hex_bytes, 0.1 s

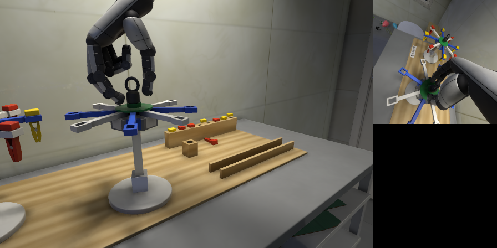R -114 70 486, 21 98 5, -96 21 -20, 37, tips 21 37 176, 34 96 178, 9 96 178, -14 57 94, -31 55 84. Base. Camera 329, 0 29 96, 100 2 0

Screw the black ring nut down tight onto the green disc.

8008008008087965FDB91800800800800800800800800800800800800800800800800800800
